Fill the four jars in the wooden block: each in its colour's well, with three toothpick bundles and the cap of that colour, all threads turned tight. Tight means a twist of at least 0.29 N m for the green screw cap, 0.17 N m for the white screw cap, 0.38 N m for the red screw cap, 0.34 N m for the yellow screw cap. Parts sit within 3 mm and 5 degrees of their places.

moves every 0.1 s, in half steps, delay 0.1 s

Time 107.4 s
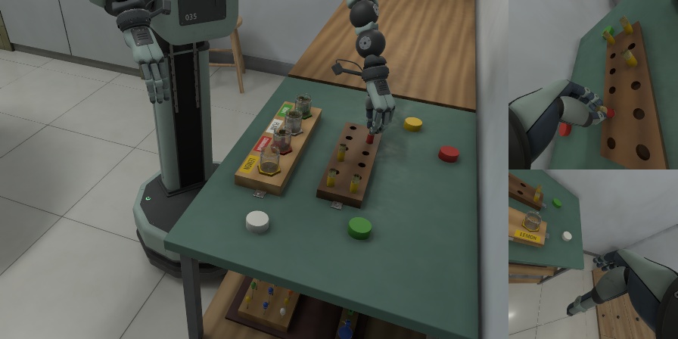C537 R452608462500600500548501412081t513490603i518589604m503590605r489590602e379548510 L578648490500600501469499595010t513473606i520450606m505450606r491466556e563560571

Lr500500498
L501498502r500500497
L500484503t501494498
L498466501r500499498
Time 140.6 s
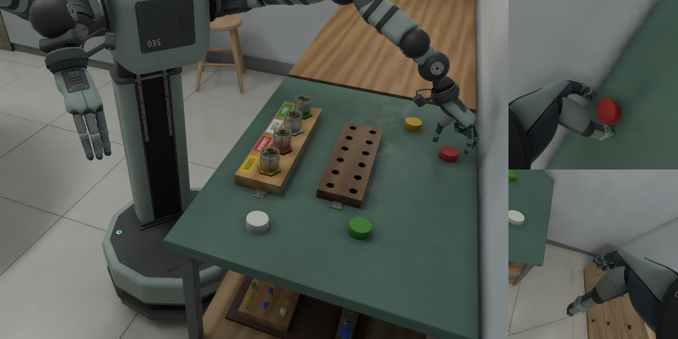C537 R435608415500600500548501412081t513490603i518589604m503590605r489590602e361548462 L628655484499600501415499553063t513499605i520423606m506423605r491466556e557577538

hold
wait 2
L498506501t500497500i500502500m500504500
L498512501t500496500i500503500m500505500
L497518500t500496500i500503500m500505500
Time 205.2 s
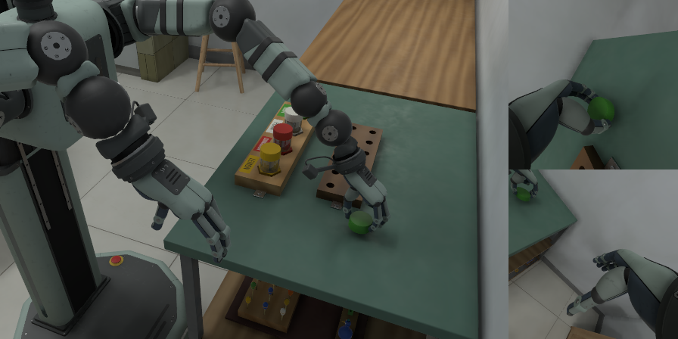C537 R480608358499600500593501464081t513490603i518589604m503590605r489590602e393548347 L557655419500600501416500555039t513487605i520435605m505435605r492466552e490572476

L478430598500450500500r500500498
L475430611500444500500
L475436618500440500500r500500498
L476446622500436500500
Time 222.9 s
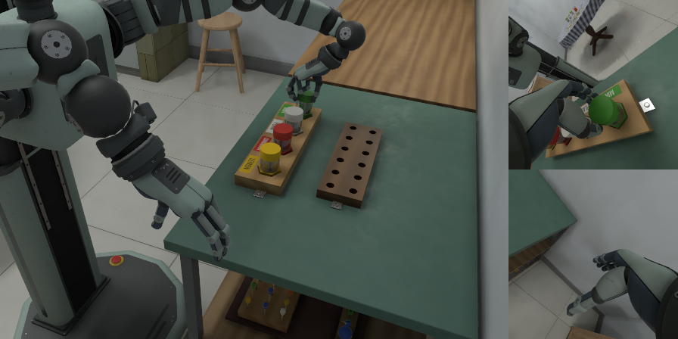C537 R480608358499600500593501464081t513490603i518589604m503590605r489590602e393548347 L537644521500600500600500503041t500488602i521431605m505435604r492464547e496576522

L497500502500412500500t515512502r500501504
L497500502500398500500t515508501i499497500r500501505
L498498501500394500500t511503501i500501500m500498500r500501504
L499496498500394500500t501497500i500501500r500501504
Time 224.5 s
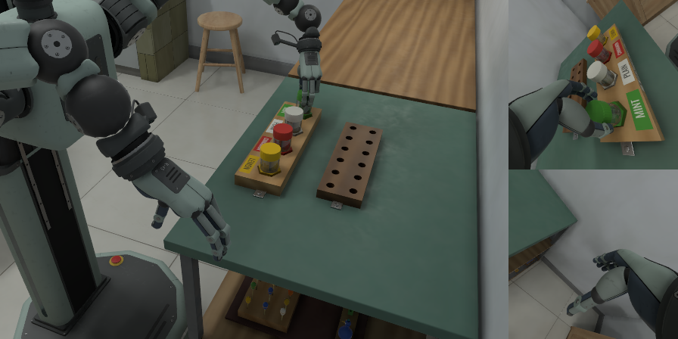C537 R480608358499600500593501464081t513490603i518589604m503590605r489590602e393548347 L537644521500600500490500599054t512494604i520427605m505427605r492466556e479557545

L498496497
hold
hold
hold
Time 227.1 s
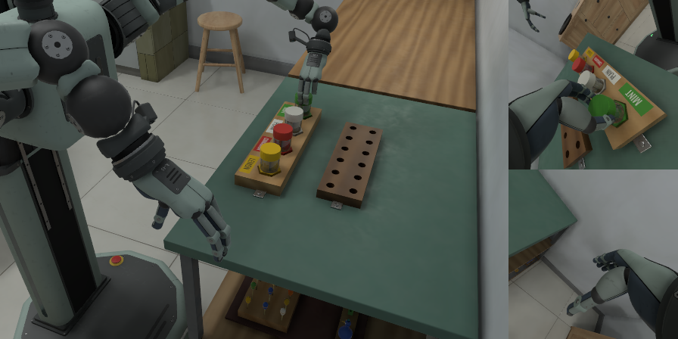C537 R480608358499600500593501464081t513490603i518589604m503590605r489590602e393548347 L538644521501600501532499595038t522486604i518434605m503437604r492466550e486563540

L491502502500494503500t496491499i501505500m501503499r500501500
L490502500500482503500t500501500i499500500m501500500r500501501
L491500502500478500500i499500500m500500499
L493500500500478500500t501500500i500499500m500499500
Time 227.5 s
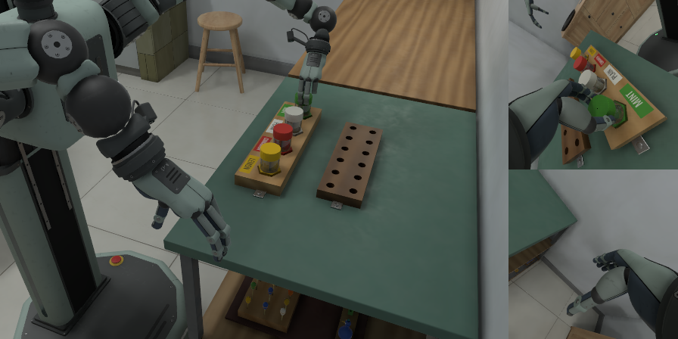C537 R480608358499600500593501464081t513490603i518589604m503590605r489590602e393548347 L538645521500600501523499597041t522489604i518433605m503436605r492466549e484562541

L496498501500482500500t501500500i500499500
L497494500500488500500t501502500i500497500m500498500
L498476501500494500500t497507500i501493500m501493500r500500502
L495460504500494500500t494509500i501490500m501489500r500500504
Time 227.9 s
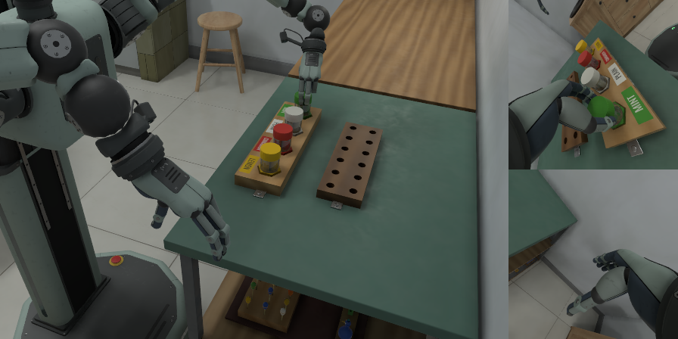C537 R480608358499600500593501464081t513490603i518589604m503590605r489590602e393548347 L537644521500600501512499599045t523490604i518431605m503434605r492466550e482559542

L489454518500476500500t493508500i502490500m501490500r500500504
L478458538502452499500t494504500i501495500m501494500r500500503
L467464564500422500500t496502500i501499500r500500502
L459468580500402500500t497501500i501502500e411436534
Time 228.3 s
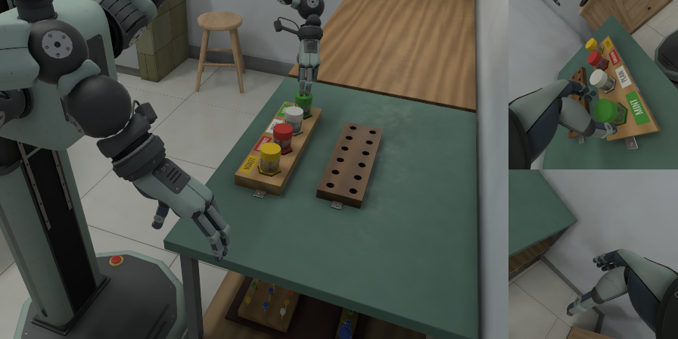C537 R480608358499600500593501464081t513490603i518589604m503590605r489590602e393548347 L535635527500600501488499599064t515499605i519420605m505423605r492466554e471549548

L455470588500392500500t498500500r500500501e421430501
L456468589502390499500e446426460
L460470587502390499500i500501500e471432430
L462470580500396500500e496446414
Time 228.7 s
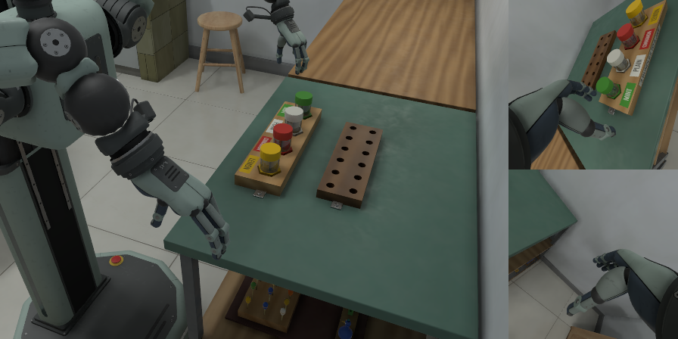C537 R480608358499600500593501464081t513490603i518589604m503590605r489590602e393548347 L526629545499600501421499561064t513499605i520422605m505422605r492466555e458534542

L469476563499420498500e513466421
L478482544499446498500e521484440
L488492524500472500500e515496467
hold
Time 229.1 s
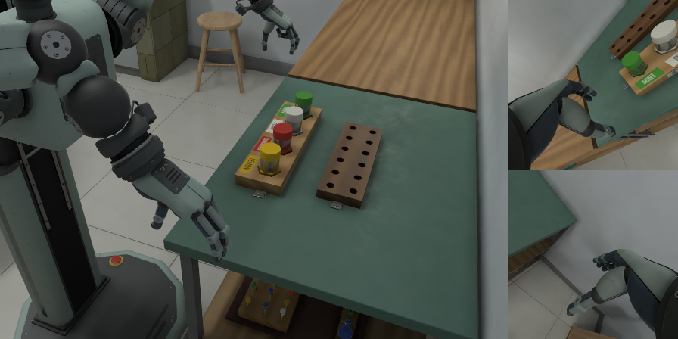C537 R480608358499600500593501464081t513490603i518589604m503590605r489590602e393548347 L520625557500600500401500512063t513499605i520423605m505422605r492466555e461529529

hold
hold
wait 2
L499500498
hold
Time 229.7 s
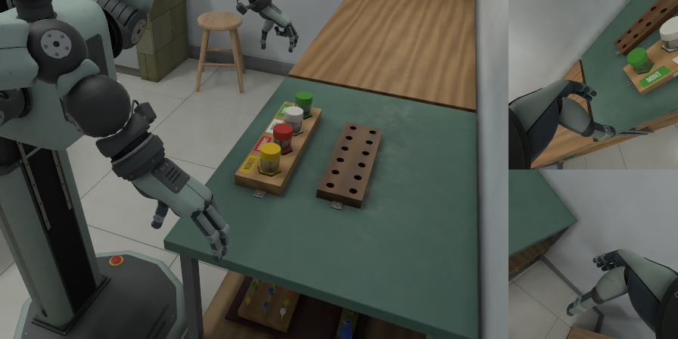C537 R480608358499600500593501464081t513490603i518589604m503590605r489590602e393548347 L520625557499600500401499512063t513499605i520423605m505422605r492466555e461529529

hold
L498500501
hold
hold
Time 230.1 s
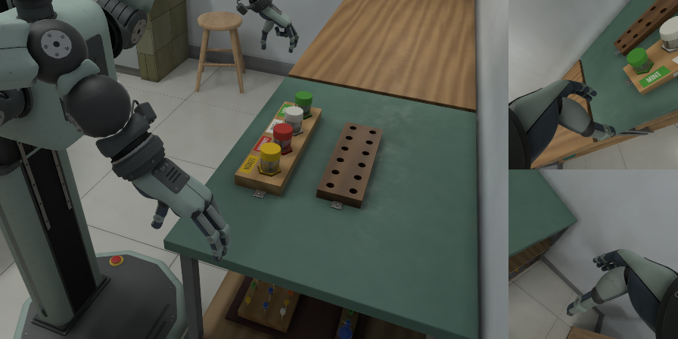C537 R480608358499600500593501464081t513490603i518589604m503590605r489590602e393548347 L520625557499600500401499512063t513499605i520423605m505422605r492466555e461529529

hold
hold
hold
hold
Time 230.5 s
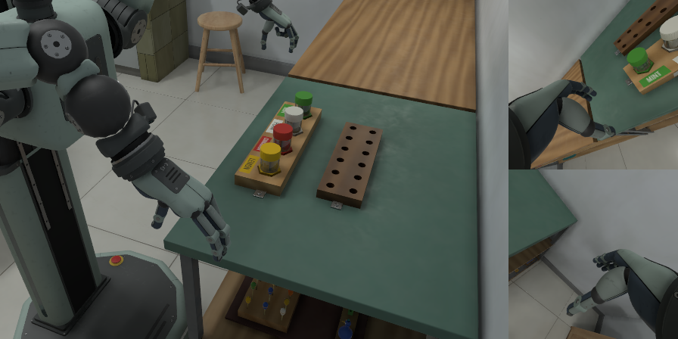C537 R480608358499600500593501464081t513490603i518589604m503590605r489590602e393548347 L520625557499600500401499512063t513499605i520423605m505422605r492466555e461530529

done
